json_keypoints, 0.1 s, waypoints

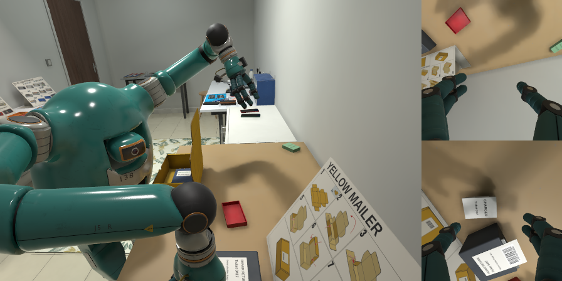R 551 -271 901, 0 0 -100, -100 0 0, 109, tips 0 -64 146, 12 62 147, -12 62 147. L 457 273 1153, 49 0 -87, -2 100 -1, 88, tips 0 53 145, 12 -52 146, -12 -52 147. Base. Camera 718 -500 1357, -45 80 -39, 89 46 -7
{"right": {"points": [551.2, -271.1, 1021.0, 615.4, -271.1, 900.9, 486.7, -271.6, 901.1], "thumb": [0.0, -63.8, 145.6], "index": [11.5, 62.5, 147.1], "middle": [-11.5, 61.7, 147.0]}, "left": {"points": [398.1, 273.1, 1257.9, 455.8, 327.1, 1152.8, 457.8, 219.4, 1153.7], "thumb": [0.0, 53.0, 145.3], "index": [11.5, -51.7, 146.4], "middle": [-11.5, -51.8, 146.8]}, "base": [0.0, 0.0, 0.000]}

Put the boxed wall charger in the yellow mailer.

{"right": {"points": [575.9, -291.7, 989.5, 640.1, -292.4, 869.5, 511.4, -291.6, 869.6], "thumb": [0.0, -63.9, 145.6], "index": [11.5, 62.8, 147.0], "middle": [-11.5, 62.0, 146.9]}, "left": {"points": [398.4, 273.1, 1257.7, 455.7, 326.6, 1152.0, 457.4, 218.6, 1153.4], "thumb": [0.0, 53.2, 145.3], "index": [11.5, -51.6, 146.7], "middle": [-11.5, -52.2, 146.8]}, "base": [-0.1, 0.1, 0.000]}
